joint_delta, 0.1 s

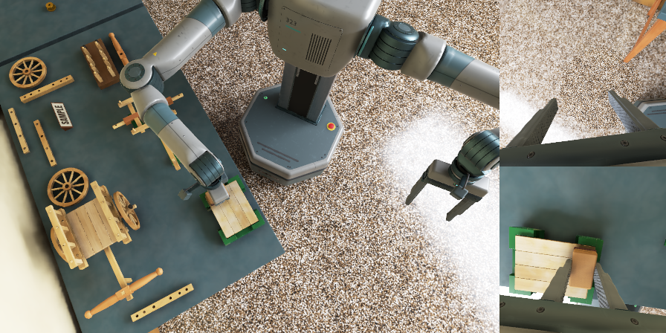R joints 84 22 -84 91 -96 93 -77, 636 -61 66, 1 1 -100, -56 -83 -2, 42. L joints 112 91 -88 128 89 -100 36, 429 519 220, 28 11 -95, 1 -99 -11, 100. Torso joints 625. Base. Camera 812 152 1136, -28 -14 -95, -45 89 0

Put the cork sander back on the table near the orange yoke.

R500435492403497501468490 L499498499497499501499500 B500500500
